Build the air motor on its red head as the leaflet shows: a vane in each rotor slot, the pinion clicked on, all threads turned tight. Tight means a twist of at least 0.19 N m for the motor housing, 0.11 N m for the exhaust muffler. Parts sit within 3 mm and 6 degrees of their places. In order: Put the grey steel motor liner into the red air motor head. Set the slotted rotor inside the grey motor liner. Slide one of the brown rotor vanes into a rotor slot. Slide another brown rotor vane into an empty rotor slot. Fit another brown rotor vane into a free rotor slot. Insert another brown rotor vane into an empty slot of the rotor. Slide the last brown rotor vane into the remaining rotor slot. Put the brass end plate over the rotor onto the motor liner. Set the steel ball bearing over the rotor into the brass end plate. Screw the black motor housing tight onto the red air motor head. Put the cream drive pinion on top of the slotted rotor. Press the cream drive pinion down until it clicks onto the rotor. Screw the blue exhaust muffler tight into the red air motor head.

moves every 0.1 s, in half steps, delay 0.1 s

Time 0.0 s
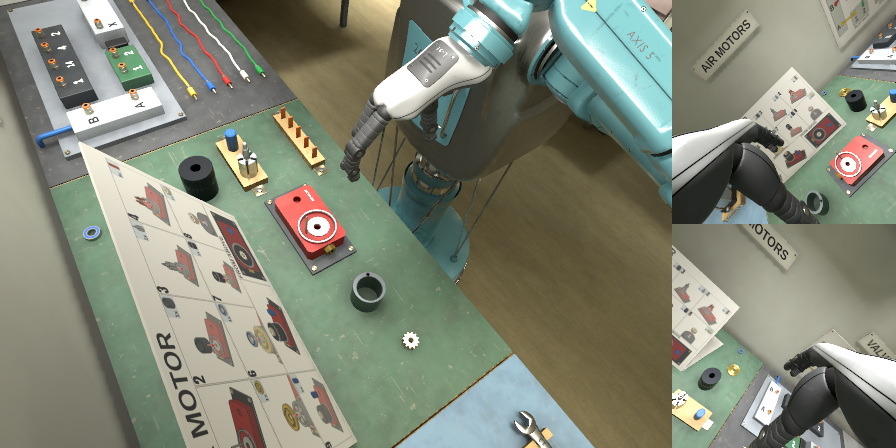C557 R450562405500600500413500450096t515488623i521606624m504606625e471548482 L521585335500600500586500550096t515512623i521394624m504394625e596565306

hold
B500498504
B501493513
B502486526
B503479539
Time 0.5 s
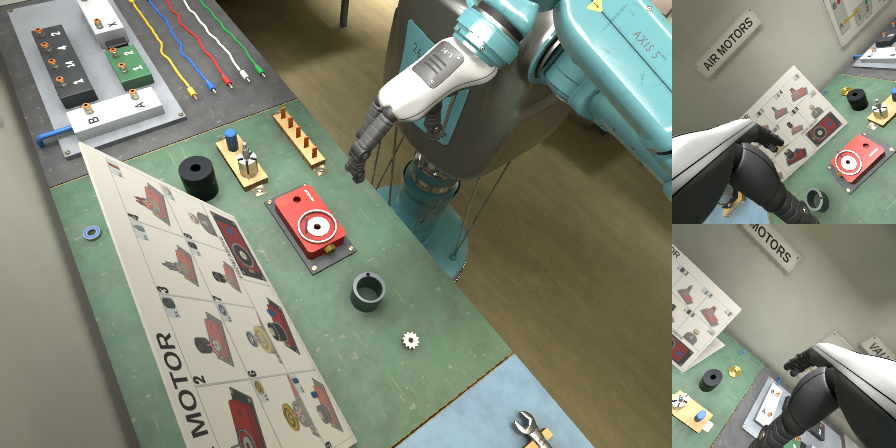C557 R450562403500600500415500448096t515488623i521606624m504606625e470548481 L523586335500600500585500553096t515512623i521394624m504394625e598565307

B504473551
B505469560
B506466567
B506463571
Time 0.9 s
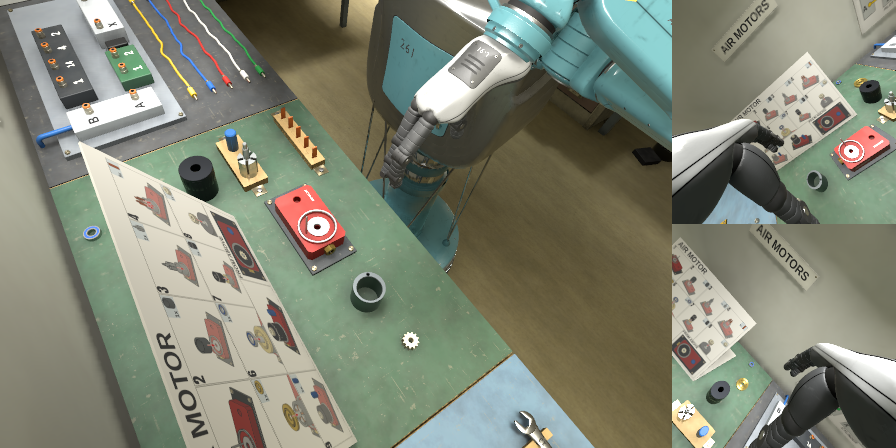C557 R451562388500600500427500432096t515488623i521606624m504606625e454548468 L535585336500600500573500568096t515512623i521394624m504394625e614565323

B506461573
B507462573
B507464570
B506466565
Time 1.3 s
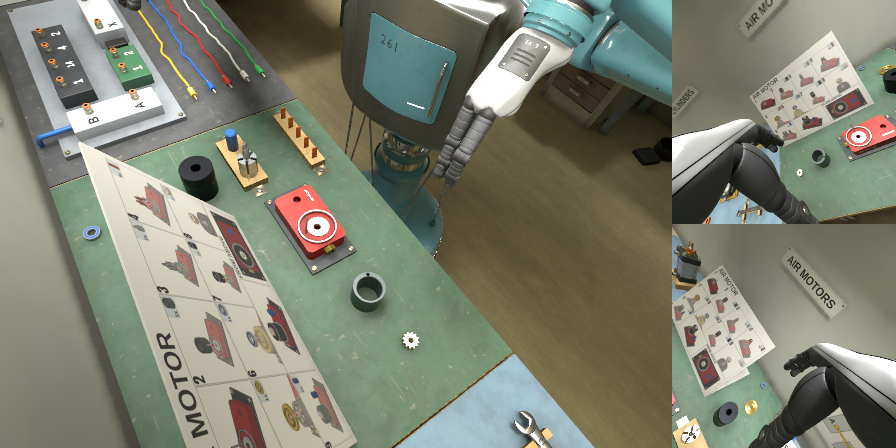C557 R454562374500600500441500419096t515488623i521606624m504606625e443548455 L547585339500600500558500581096t515512623i521394624m504394625e626565339

B505470558
B504475549
B502481537
B501487525
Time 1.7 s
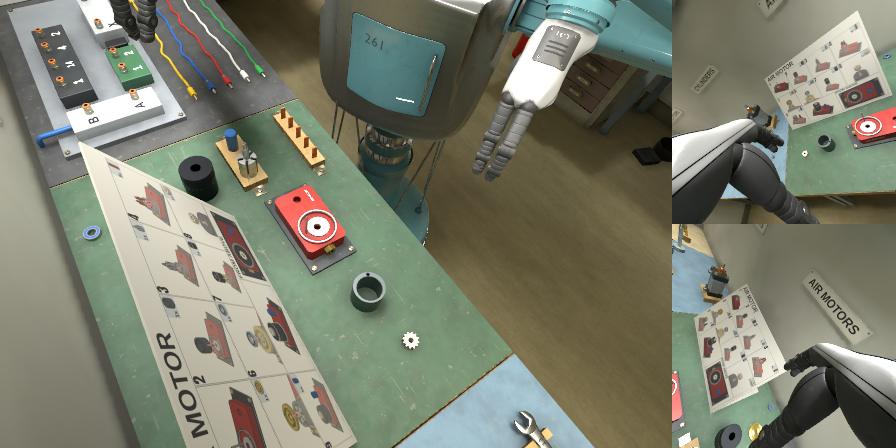C557 R459562362500600500456500410096t515488623i521606624m504606625e434548439 L556585343500600500544500590096t515512623i521394624m504394625e634565358

B501494512
hold
hold
hold
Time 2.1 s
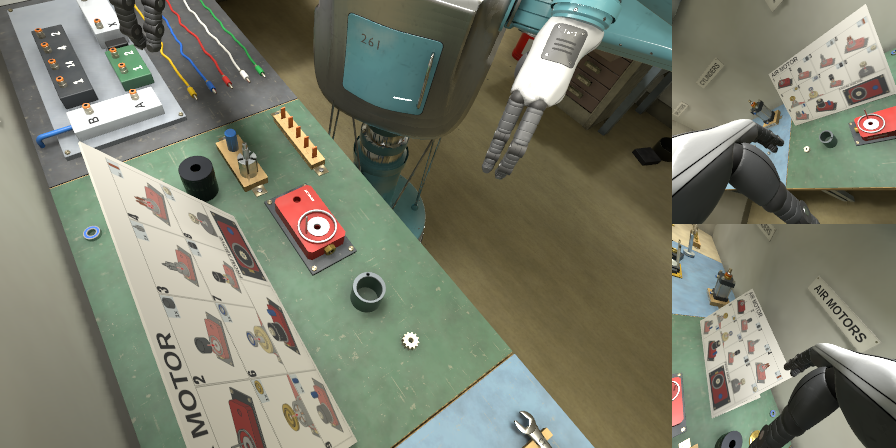C557 R460562359500600500459500409096t515488623i521606624m504606625e432548434 L558586344500600500541500591096t515512623i521394624m504394625e636565364

hold
hold
hold
hold
hold
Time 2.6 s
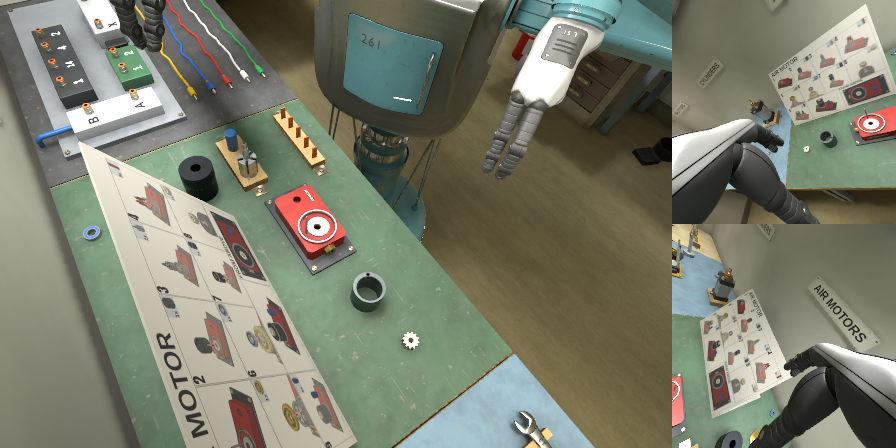C557 R460562360500600500459500409096t515488623i521606624m504606625e432548434 L558585344500600500541500591096t515512623i521394624m504394625e636565364

Ri501500500m501500500
Ri502500500m502500500
Ri502500500
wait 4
R495514513500492500500t500503501i500493501m500496500 L487506490500510500500t500497501i500503501m500504500
R491532525500484500500t500509501i500488501m500491500 L474512478500522500500t500491501i500509501m500509500
R486560538500474500500t500511501i501486500m500488500 L454522467500536500500t500488501i500511501m500512500
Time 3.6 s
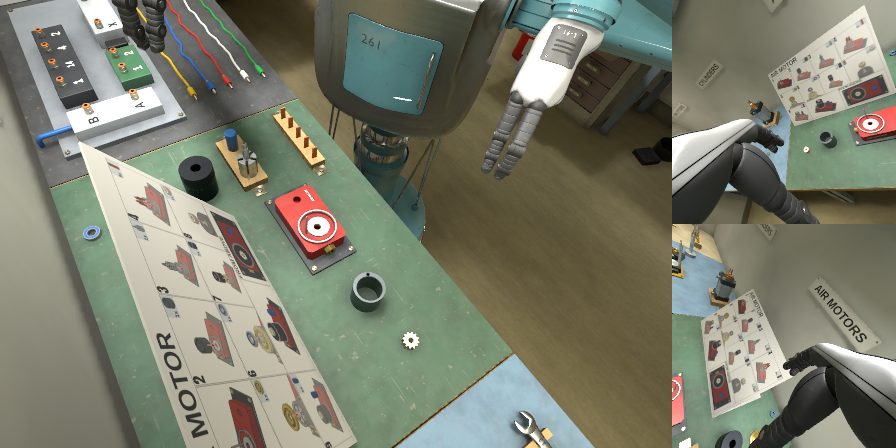C557 R459564361500600500462500407096t515490624i523601625m506604625e428551437 L556586343500600500546500589096t515510624i521396625m504396625e635566363

R483582546500464500500t500512500i501489500m500488500 L440532455500548500500t500488500i500512500m500512500
R483600546500456500500t500511500i500488500m500488500 L433544448500556500500t500495501i500502500m500502500
R485612539500454500500t500512500i500487500m501488500e449574563 L432552446499558501500t500480500i500513501m500507500
R489616529501454499500t500513500i500488500m501488500e461570563 L433558448499560501500t500498500i500500499m500501500
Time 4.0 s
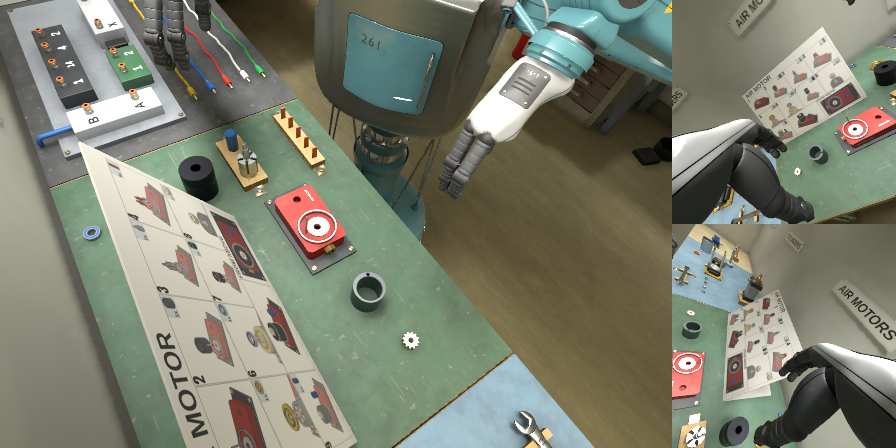C557 R456583371499600499489499401066t515505624i524584625m506588625e416566450 L544594333501600501574499567075t515498625i521408626m504407625e628572357

R492618524501454499500t500511500i500488500m500488500 L436564451499562501500t500486499i500509500m500506500
R494614517500456500500t500510500i500490500m500488500 L442572454499562501500t500507499i500497499m500501500
R496606510500458500500t500510500i500495500m500489500 L449580458499562501500
R498582504500468500500t500509500i500497500m500495500 L455584465499562501500m500499500
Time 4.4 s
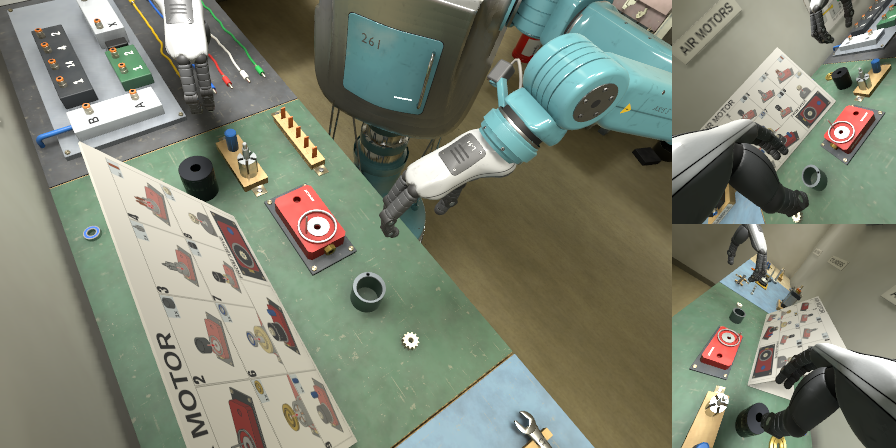C557 R455605375500600499519499402041t515517624i524571625m506575625e412576458 L532606324500600500595500533059t515487625i521415626m504412625e620579353

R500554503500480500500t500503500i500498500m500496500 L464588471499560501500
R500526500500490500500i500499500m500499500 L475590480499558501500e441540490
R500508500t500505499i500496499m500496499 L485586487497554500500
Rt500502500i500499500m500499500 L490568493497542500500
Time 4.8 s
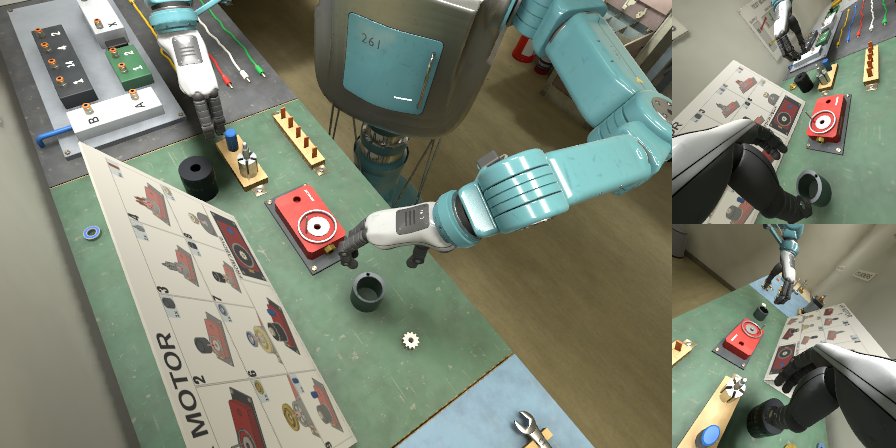C557 R455617376500600499536499407029t515524625i524568625m507568625e411583460 L524625318500600501599501489069t515495624i521411625m504411625e606589350

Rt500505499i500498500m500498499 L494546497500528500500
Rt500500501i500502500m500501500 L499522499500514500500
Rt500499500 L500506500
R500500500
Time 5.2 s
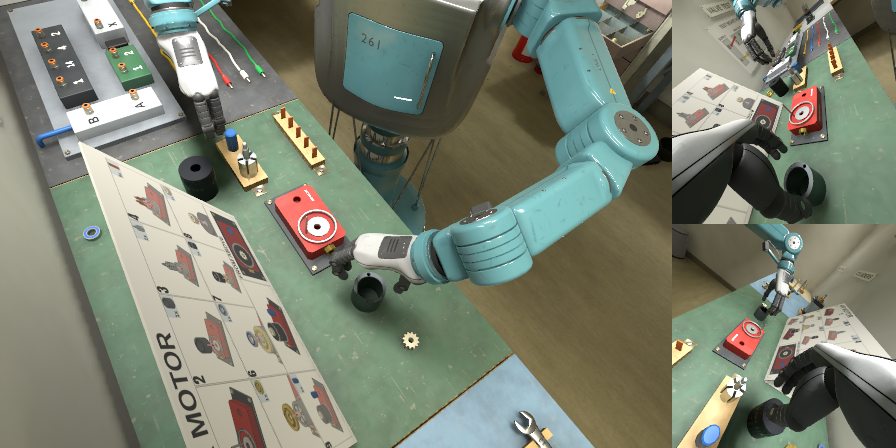C557 R455618376500600499536499407024t515527624i524566625m507567625e411583460 L522636316499600501594501466069t515495624i521411625m504411625e598594349

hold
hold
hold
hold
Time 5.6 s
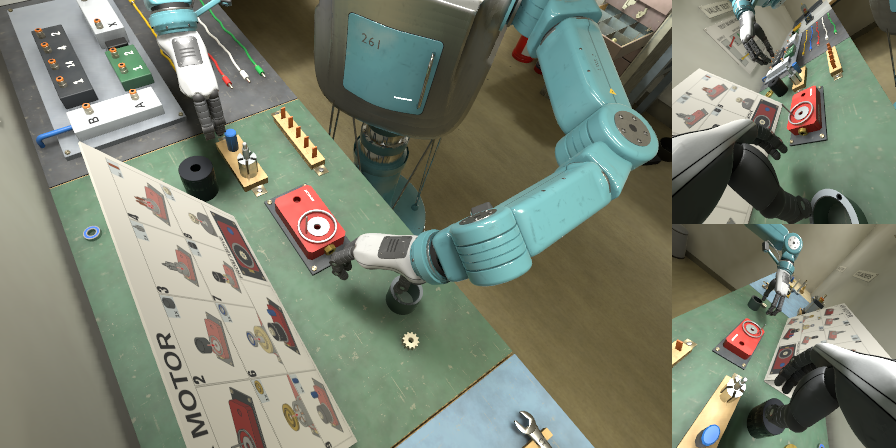C557 R454618376500600499536499407026t515526624i524568625m507567625e411583460 L522636316500600500594501466069t515495624i521411625m504411625e599594349

hold
hold
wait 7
L513490499
L527480499
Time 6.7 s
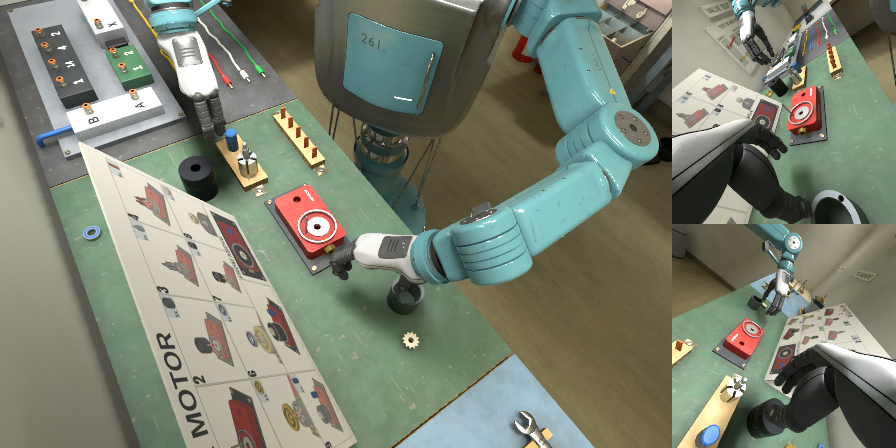C557 R454618376500600499536499407026t515526624i524568625m507567625e411583460 L523635316500600500594500466069t515495624i521411625m504411625e599593349

L554482495499500499500
L572496494
L562514496
L537524498500502500500
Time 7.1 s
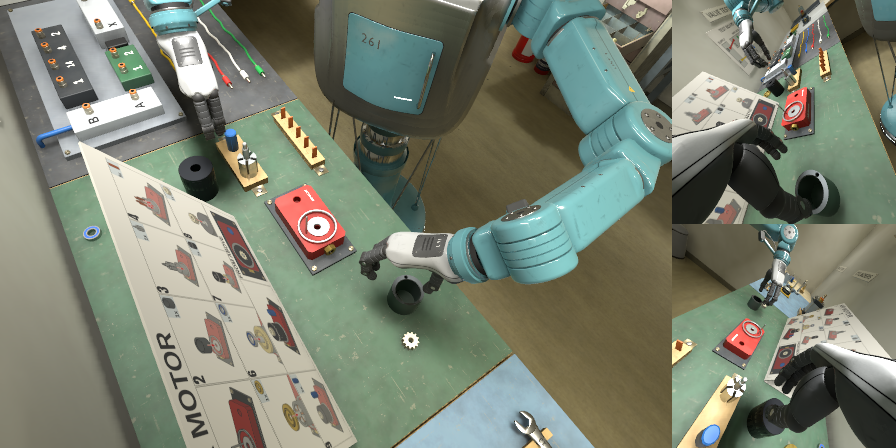C557 R455617376500600499536499407026t515526624i524568625m507567625e411583460 L536634315500600500594500467069t515495624i521411625m504411625e610593351

L513518499
hold
hold
L500500500
hold
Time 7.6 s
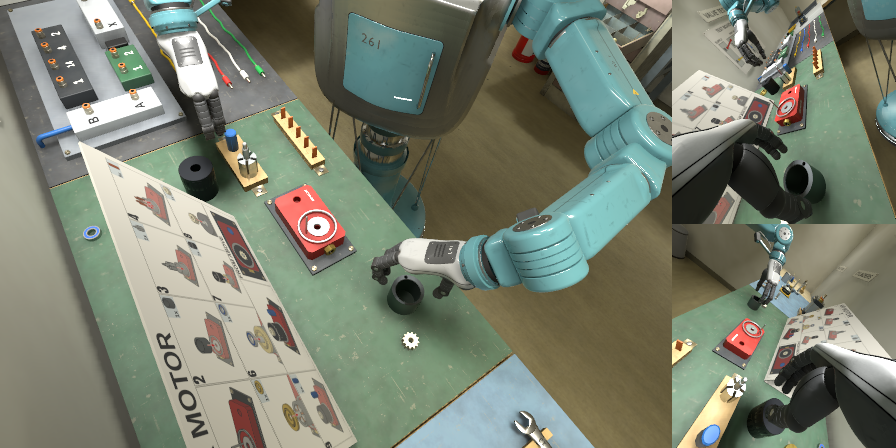C557 R454618376500600499536499407026t515526624i524568625m507567625e411583460 L538636315500600500594500466069t515495624i521411625m504411625e611595351

hold
L500510500
L500522500500498500500
L500530500e504508502
L500532500e501508501
L500528500e499510501
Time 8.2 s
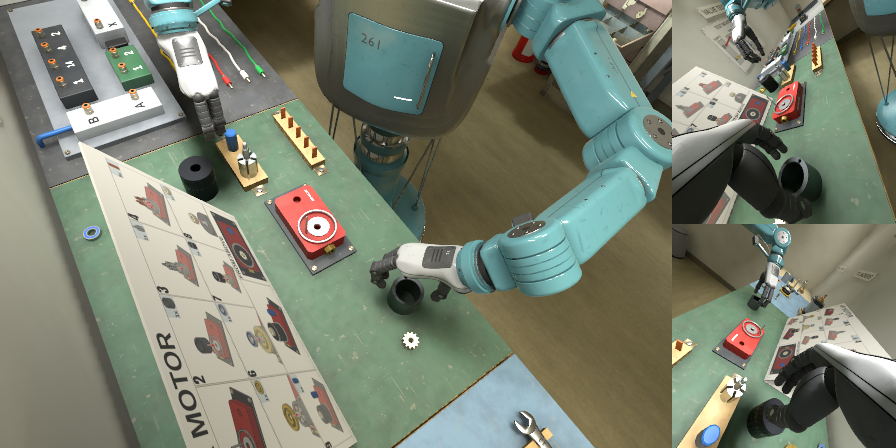C557 R455618376500600499536499407026t515526624i524568625m507567625e411583460 L537640315500600500594500467069t515495624i521411625m504411625e611596351

L500522500e499508501
L500514500
hold
hold
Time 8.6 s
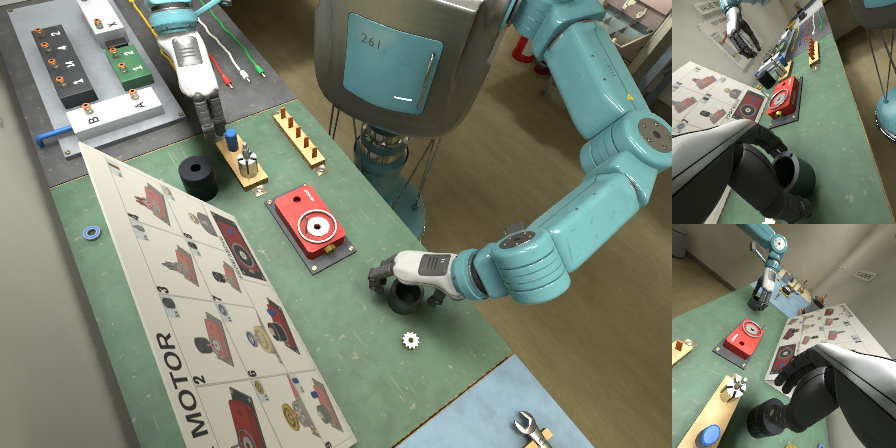C557 R455618376500600499536500407026t515526624i524568625m507567625e411583460 L537645315500600500594500467069t515495624i521411625m504411625e611598352

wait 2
Lt500494500i500506500m500505500
hold
Lt500494500i500506500m500505500
Lt500495500i500505500m500505500
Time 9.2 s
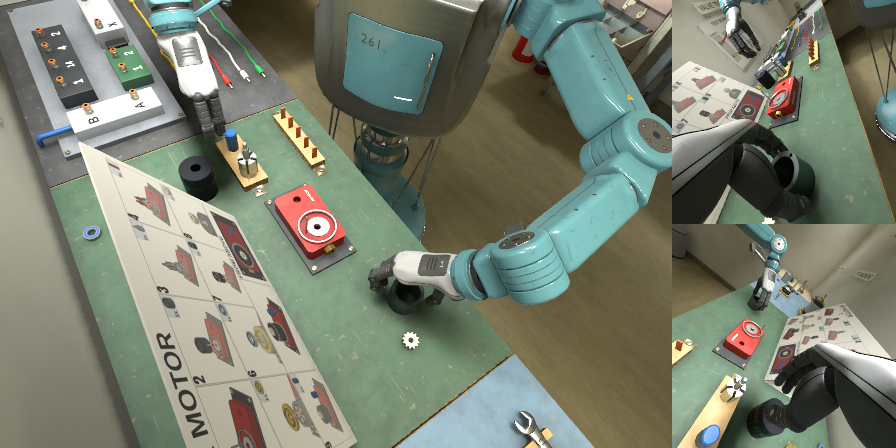C557 R455618376500600499536499407026t515526624i524568625m507567625e411583460 L537645315500600500594500467061t515491624i521415625m504415625e611598352

Lt500496500i500505500m500505500
Lt500496500i500505500m500505500
Lt500496500i500505500m500505500
Lt500496500i500505500m500505500
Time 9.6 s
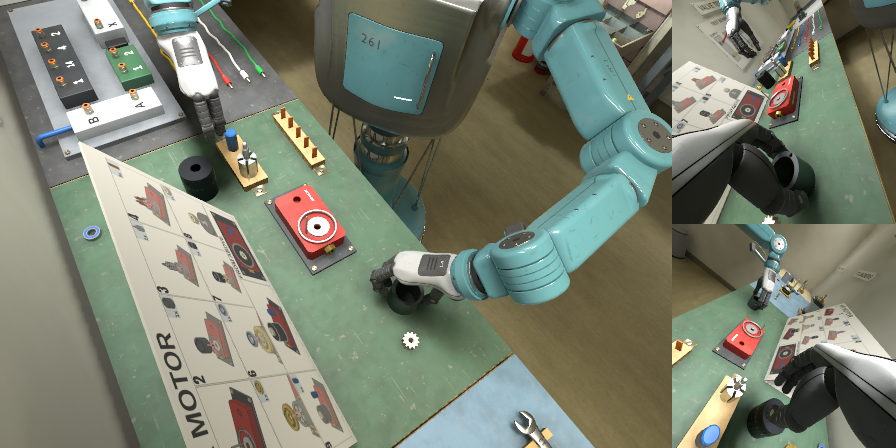C557 R455618376500600499536499407026t515526624i524568625m507567625e411583460 L537645315500600500594500467051t515486624i521421625m504420625e611598352

Lt500501500i500499500m500505500
Lt500491499i500505499m500503499
Lt501481497i500512498m500505498
Lt502473494i499517497m500508497
L500494500500498500500
L500482500500494500500t502473494i499518497m500510498
L497466503500478500500
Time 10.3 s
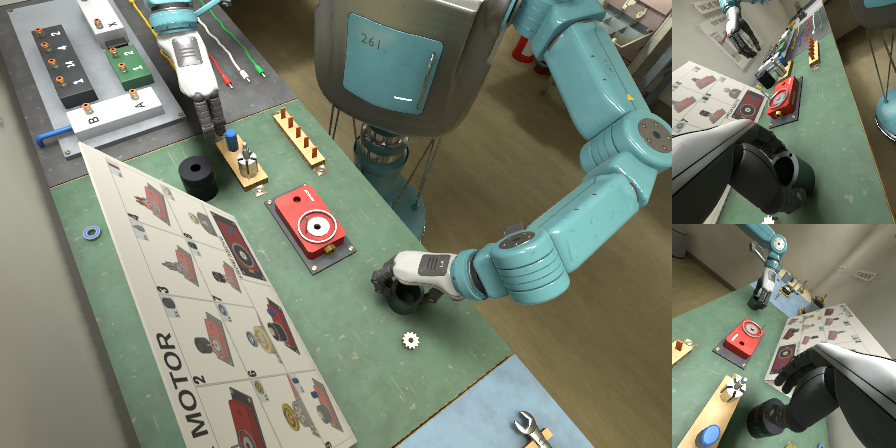C557 R455618376500600499536500407026t515526624i524568625m507567625e411583460 L538645315500600500595499468045t516483624i521424625m504423625e612597352

L493450507500458500500
L484442512501442501500
L476444518500436503500
L468452525500434500500
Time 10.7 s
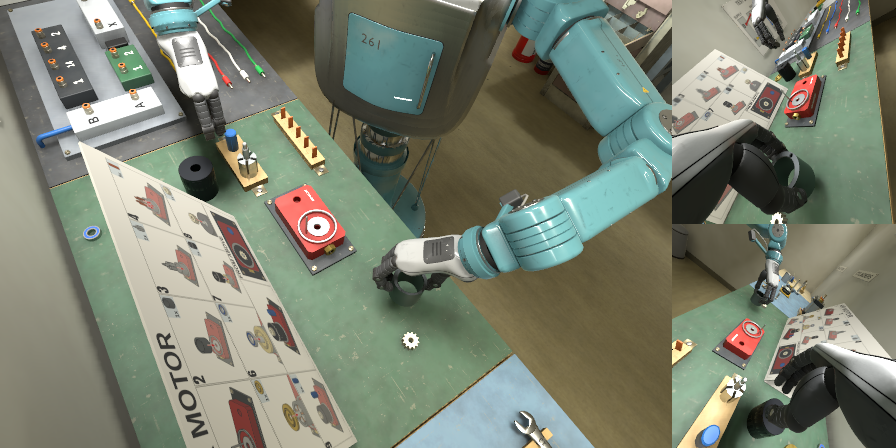C557 R455618376500600499536499407026t515526624i524568625m507567625e411583460 L535635317500600500600500500045t516484624i521424625m504424625e619592353

L463456530500434500500
L457464533501434501500e489466494
L454470533501434501500
L453474534501434501500
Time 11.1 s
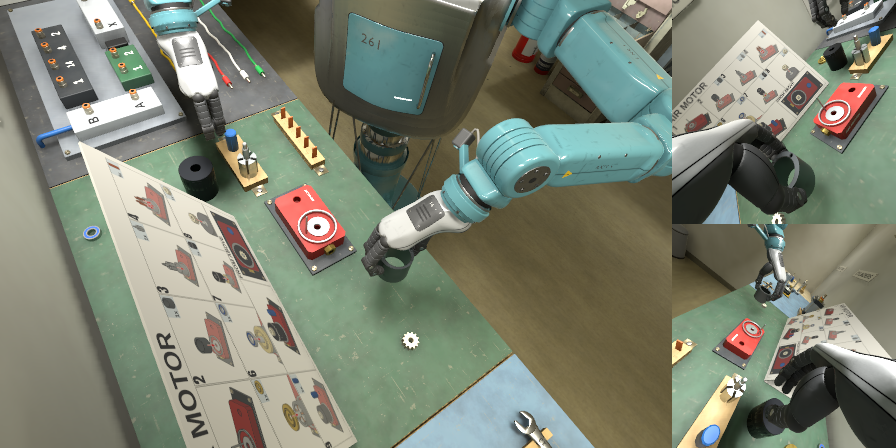C557 R455618376500600499536500407026t515526624i524568625m507567625e411583460 L527626323501600500588500547045t516484624i521424625m504424625e617585352

L453478537501432501500
L451482539500432503500
L450486537499434501500
L450490537500434500500
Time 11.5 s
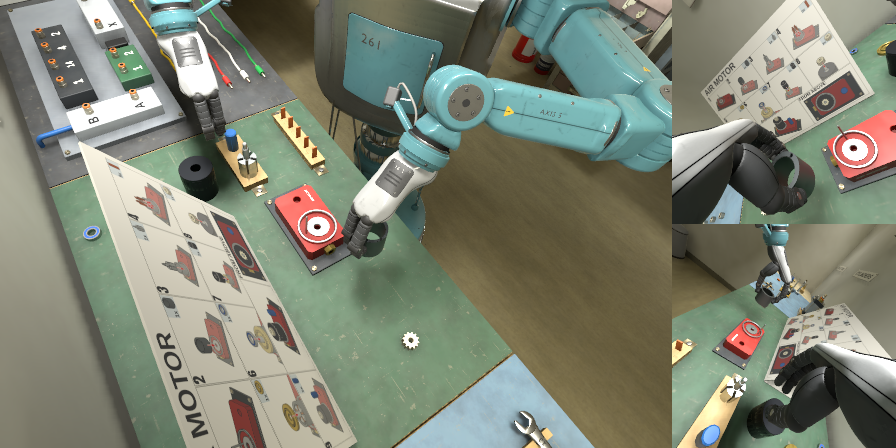C557 R455618376500600499536500407026t515526624i524568625m507567625e411583460 L518623330500600500560500580045t516484624i521424625m504424625e606583350

L450492537500432500500e387480503
L451496539500434500500e387480512
L451500539500438500500e391468522
L460504533500446500500t501473494e409460526
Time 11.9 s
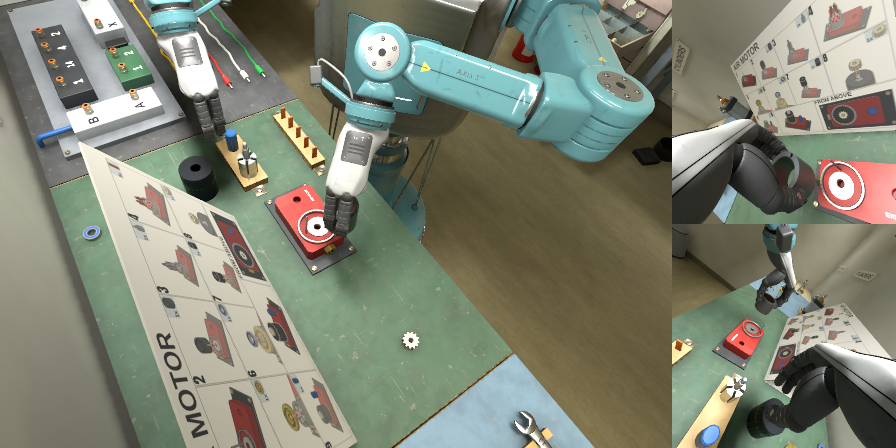C557 R454618376500600499536500407026t515526624i524568625m507567625e411583460 L506621339500600500510500600045t516484624i521424625m504424625e577577351

L471504522500458500500e437464524
L484506512501474501500e463478516
hold
L499498501499498501500
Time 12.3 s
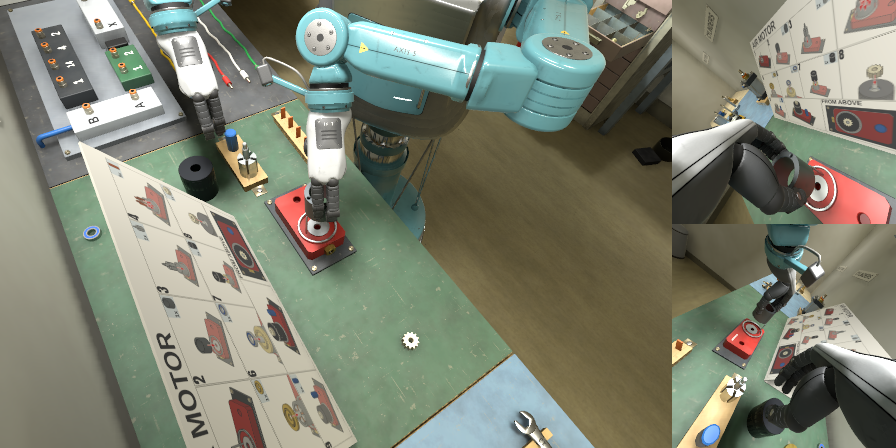C557 R454618376500600499536500407026t515526624i524568625m507567625e411583460 L500623344500600500483500599045t515484624i521424625m504424625e568572355

hold
L500498500
hold
hold
L500500500
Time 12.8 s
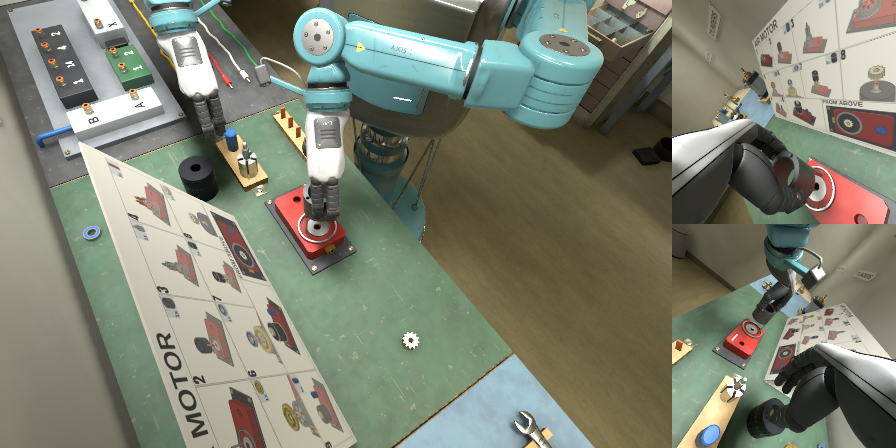C557 R454618376500600499536499407026t515526624i524568625m507567625e411583460 L500623344500600500483500599045t515484624i521424625m504424625e568572355

L499500499500500503500
L500504497500500506500
L500506497
L500510500
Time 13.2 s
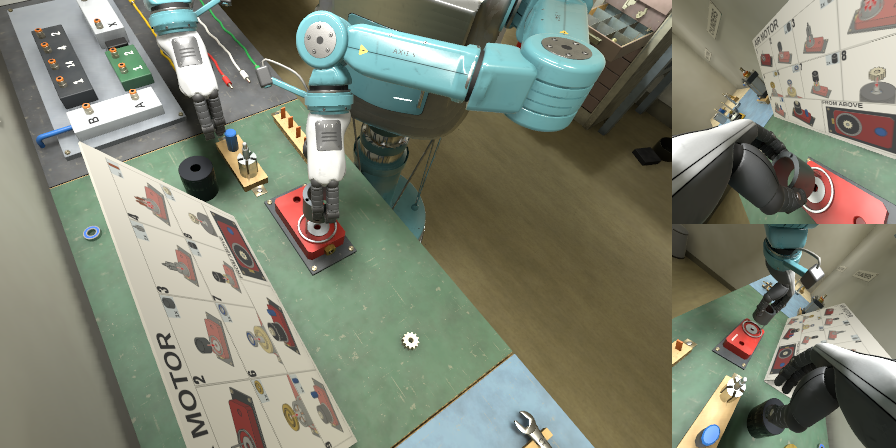C557 R455618376500600499536500407026t515526624i524568625m507567625e411583460 L500624343497600500483500599045t515484624i521424625m504424625e569573354

L499510501
L499510501
L500510500
L500510500
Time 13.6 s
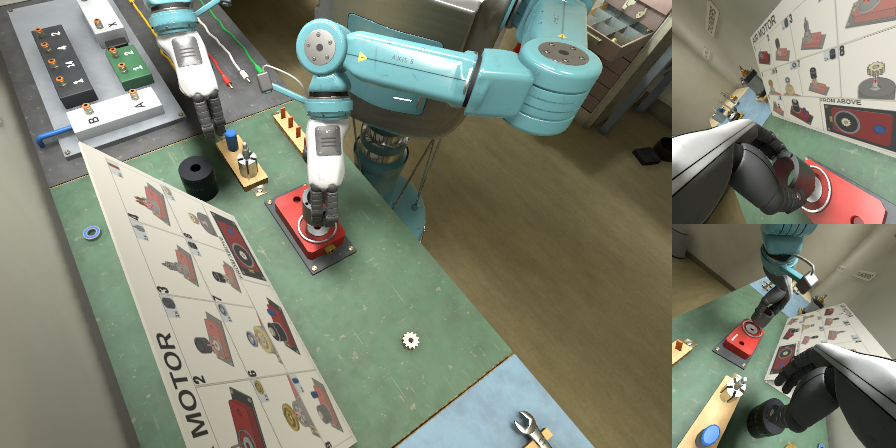C557 R454618376500600499536500407026t515526624i524568625m507567625e411583460 L500626343497600500483500599045t515484624i521424625m504424625e569574354

L500510500
L501510501
L501510501
L500508500
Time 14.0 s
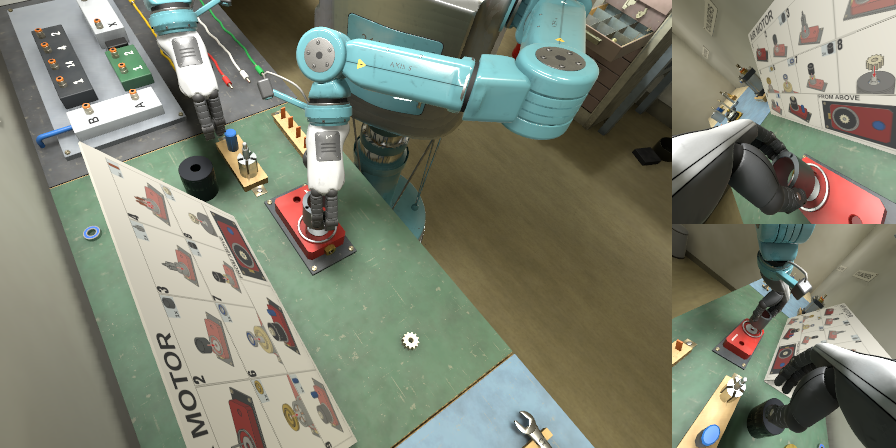C557 R454618376500600499536499407026t515526624i524568625m507567625e411583460 L500629343497600500483500599045t515484624i521424625m504424625e569576354

L500508500
L500510500
L500510500
L500510500
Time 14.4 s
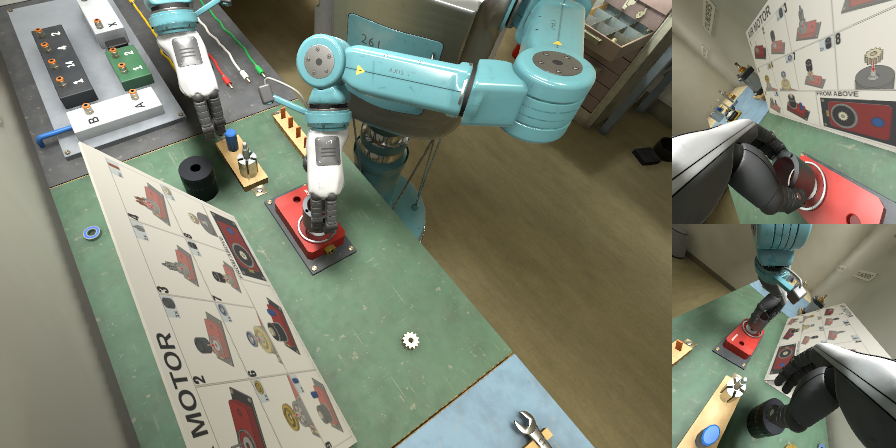C557 R454618376500600499536499407026t515526624i524568625m507567625e411583460 L500631343497600500483500599045t515484624i521424625m504424625e569577354

L500510500
L500510500
L500510500
L500510500
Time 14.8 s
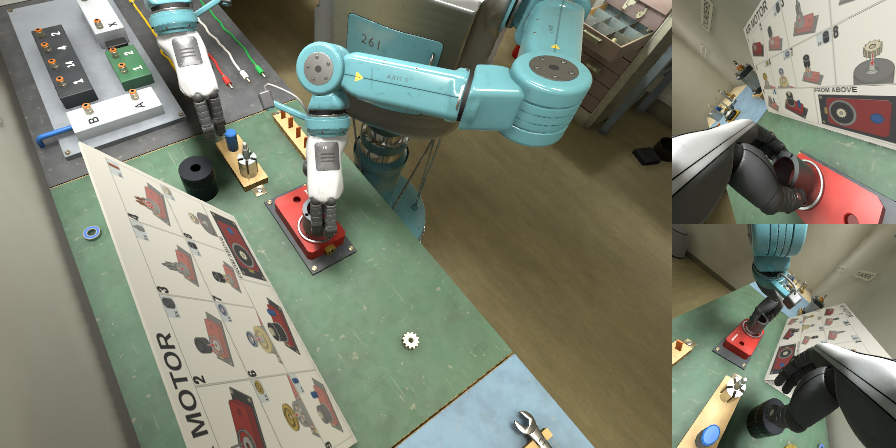C557 R455618376500600499536499407026t515526624i524568625m507567625e411583460 L500634343497600500483500599045t515484624i521424625m504424625e569579354

L500510500
L500510500
L500510500
L500508500
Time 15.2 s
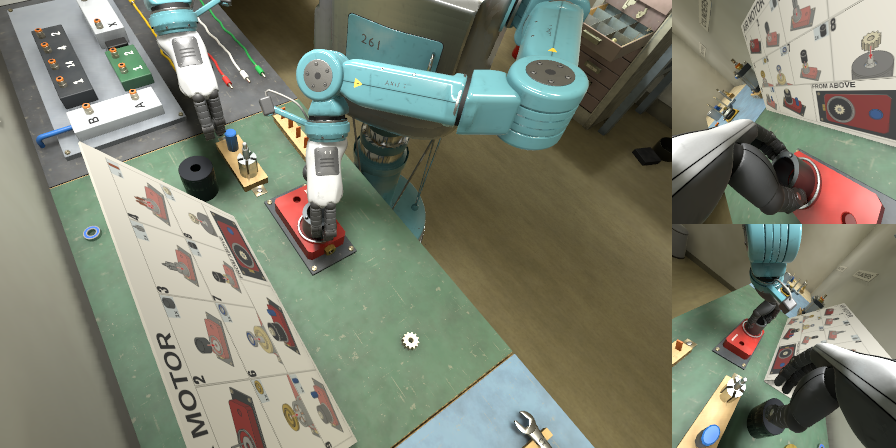C557 R454618376500600499536499407026t515526624i524568625m507567625e411583460 L500636343497600500483500599045t515484624i521424625m504424625e568580354

L500504500
L500502500
hold
hold
L500498500
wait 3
R514502500 L500502500500502500500t501482497i499512498m501506499
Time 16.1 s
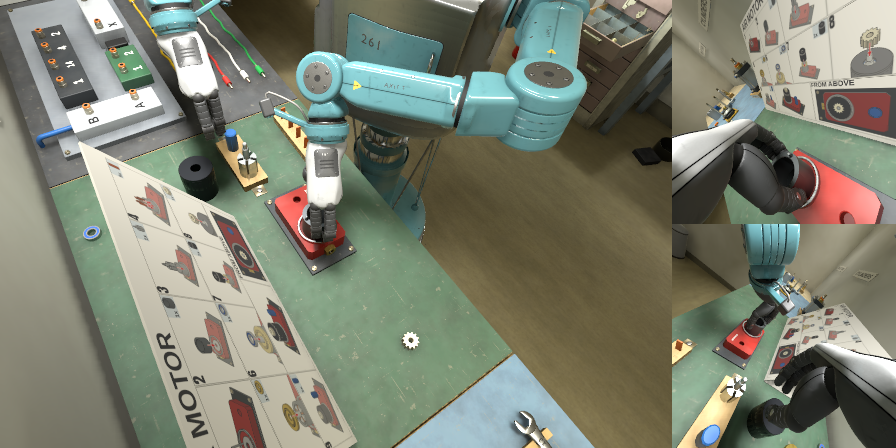C557 R455618376500600499536500407026t515526624i524568625m507567625e411583460 L500637343497600500483500599045t515484624i521424625m504424625e568581354

R528506501 Lt500496500i500503500m500501500
R547516502 L500502500500504500500t500501500i500499500m500499500
R554524504501502499500 L500498500t500501500i500499500m500499500
R545526504 L500486500500500500500t500501500i500498500m500498500
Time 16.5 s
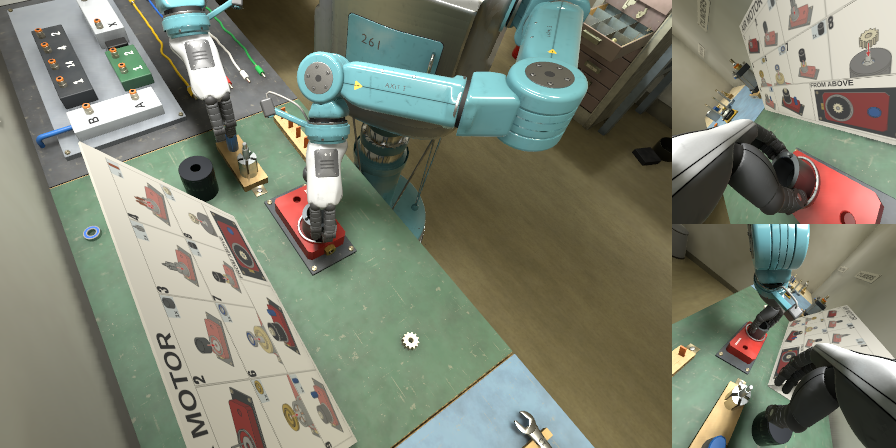C557 R462620376500600499536500407026t515526624i524568625m507567625e412584456 L500637343497600499485500599048t515486624i521423626m504423626e569581354

R524524502 L503470500t500502500i500498500m500497500
R510514502 L510452499500508500500t500506500i500494500m500494500
L526440495500524500500t500506500i500493500m500493500
L558438488501538499500t500504500
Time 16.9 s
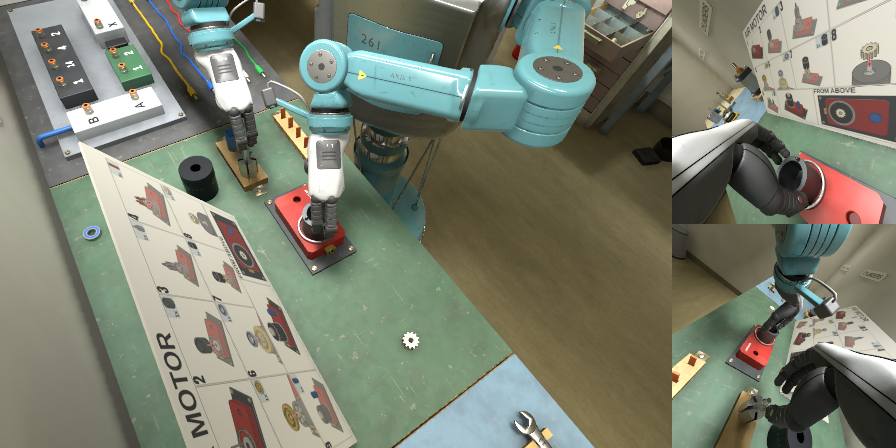C557 R467624377500600500535500406026t515526624i524568625m507567625e412585455 L501629343497600500489500599057t515490624i521418626m504418626e574576352

L591444482500548497500e629464481
L611458480500552497500
L618472478500554497500
R500502500 L615486478501552499500
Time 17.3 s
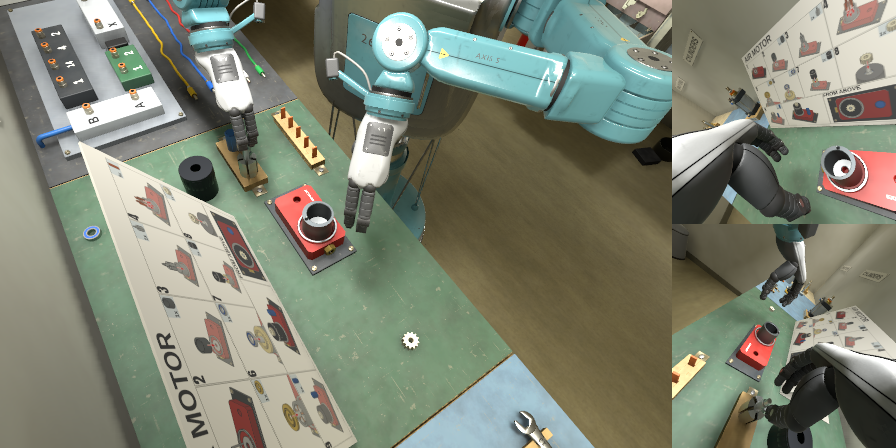C557 R467624377500600500535500406026t515526624i524568625m507567625e412585455 L518619340498600500520501598063t515492624i521415626m504414626e596571350

L608494480501546499500t500499500
R500500500 L582504485500536497500
L554508490499524499500e572506531
L526508495500512500500e536502518
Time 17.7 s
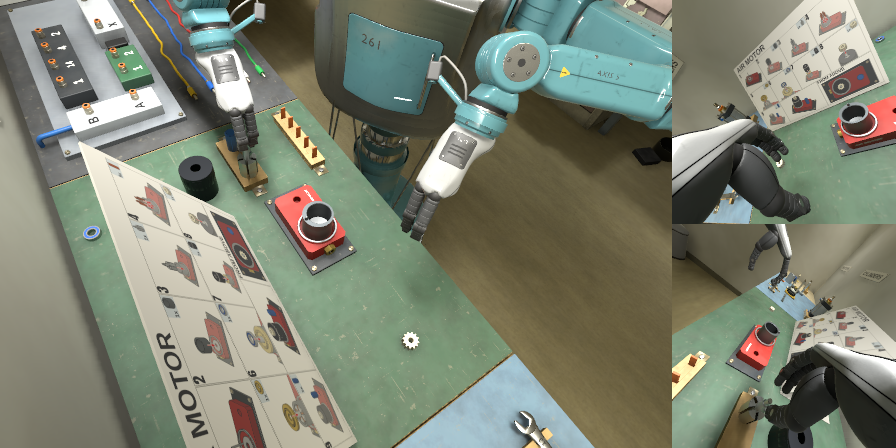C557 R467624377500600500535500406026t515526624i524568625m507567625e412585455 L540617336499600500552500586062t515492624i521415626m504414626e627575356

hold
hold
hold
hold
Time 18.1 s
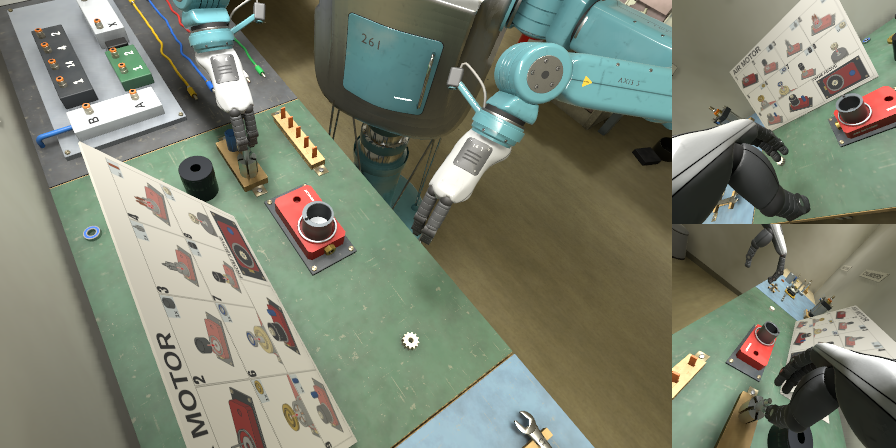C557 R467624377500600500535500406026t515526624i524568625m507567625e412585455 L543618335499600500556500583062t515491624i521415626m504414626e631576358

hold
Lt500503500i499497500m501505498
Lt501509501i498490501m501519489
Lt501515500i496484499m501537470
Lt500517498i495485497m502534456
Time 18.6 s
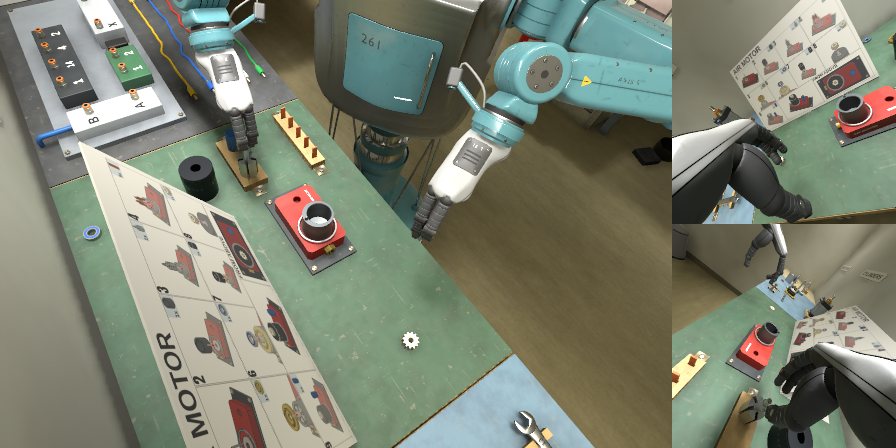C557 R467624377500600500535500406026t515526624i524568625m507567625e412585455 L543618335499600500556500583065t515501625i519404626m505437612e631576358

Lt500512498m501519463
Li498495499
Lm500501493
hold
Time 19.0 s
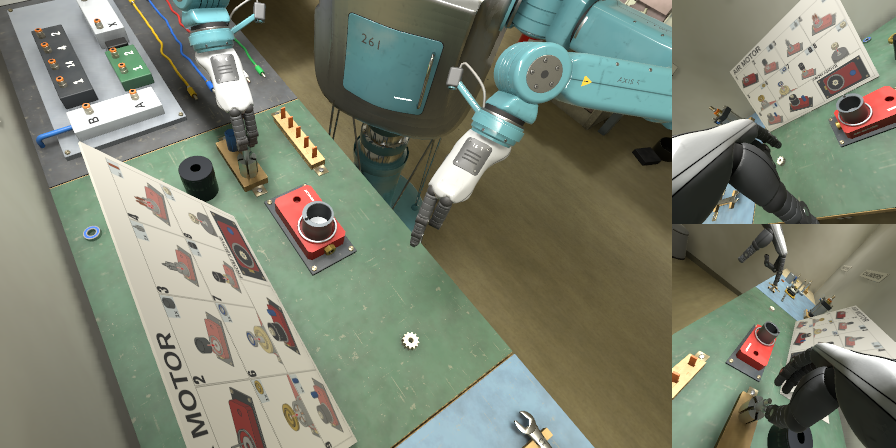C557 R467624377500600500535500406026t515526624i524568625m507567625e412585455 L543618335499600500556500583072t515512623i515394623m506456575e631576358

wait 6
R500508500
R500516500501502501500
R500526500
R501532501
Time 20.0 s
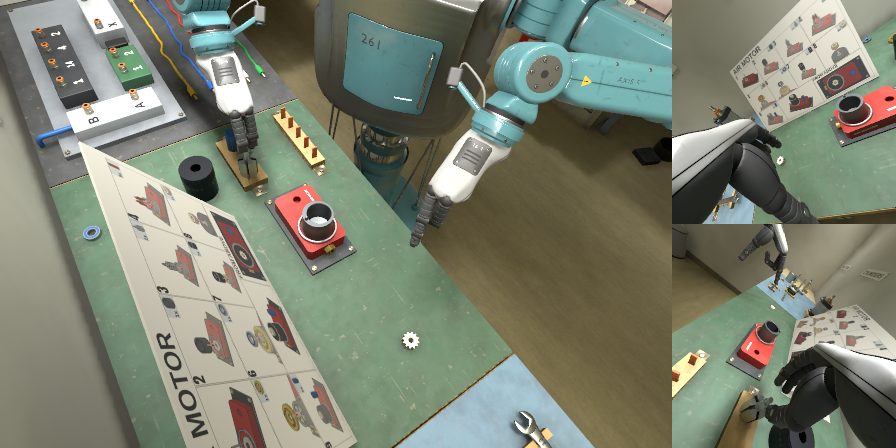C557 R467626377500600500534501406026t515526624i524568625m507567625e412586455 L543618335499600500556500583072t515512623i515394624m506456575e631576358

R500530500
R499526501
R500520500
R500516500
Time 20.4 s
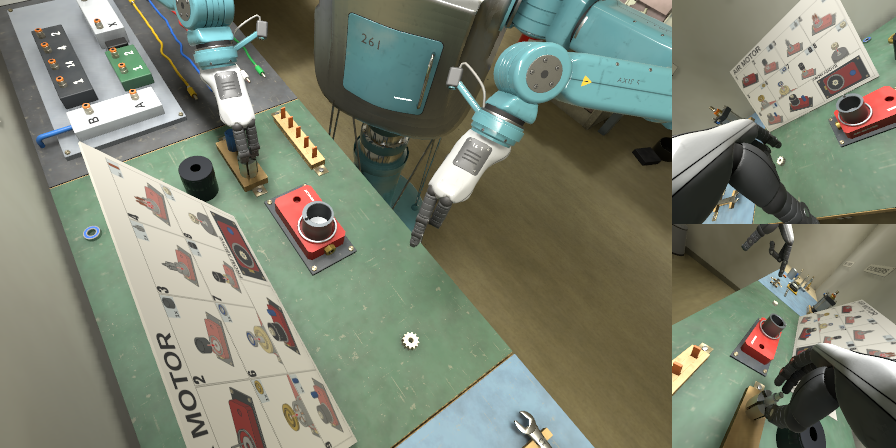C557 R467632377500600501534501406026t515526624i524568625m507567625e412588455 L543618335499600500556500583072t515512623i515394624m506456575e631576358

R500510500
hold
hold
hold
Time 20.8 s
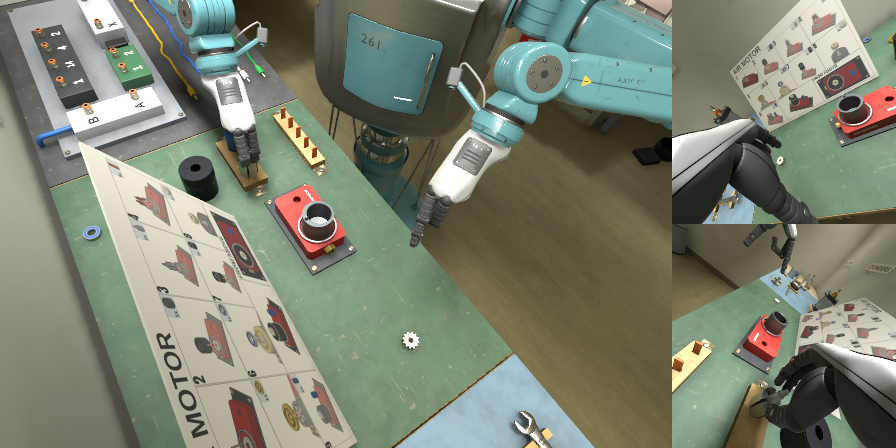C557 R467634377500600501534501406026t515526624i524568625m507567625e412590455 L543618335499600500556500583072t515512623i515394624m506456575e631576358

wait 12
Rt500503500i500498500m500497500
Rt500505500i500496500m500496500
Rm500496500
Rt500504500i500496500m500496500
Rt500503500i500496500m500496500
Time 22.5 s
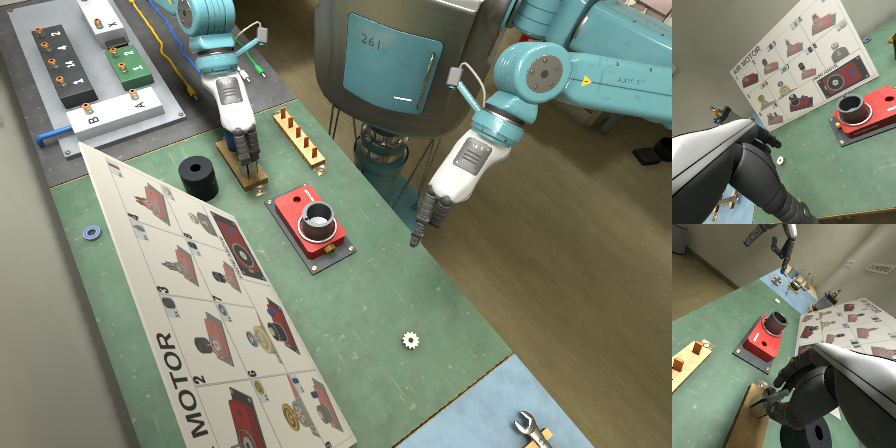C557 R467634377500600501534501406018t515530624i524564625m507563625e412589455 L543618335499600500556500583072t515512623i515394624m506456575e631576358

Rt500503500i500496500m500496500
Rt500504500i500496500m500496500
Rt500504500i500496500m500495500
Rt500504500i500496500m500495500
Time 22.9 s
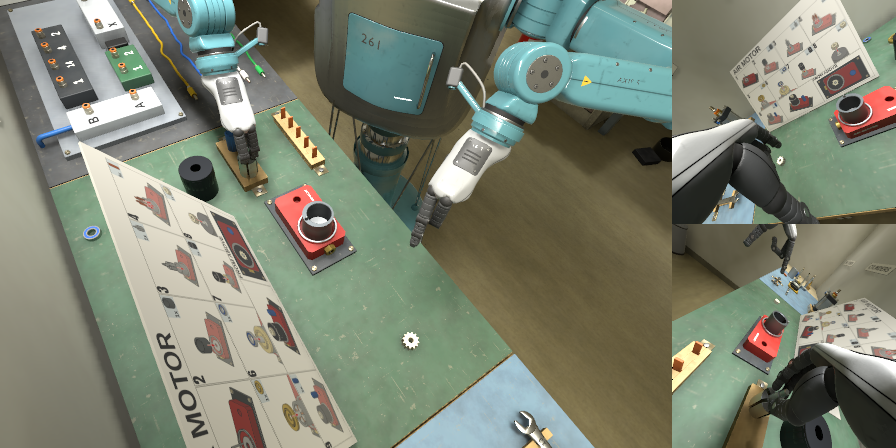C557 R467634377500600501534501406009t515534624i524559625m507558625e412589455 L543618335499600500556500583072t515512623i515394624m506456575e631576358

Rt500499500i500496500m500495500
Ri500496500m500501500
Rt500502499i499500500m500499499
Rt500509498i499499499m500497498
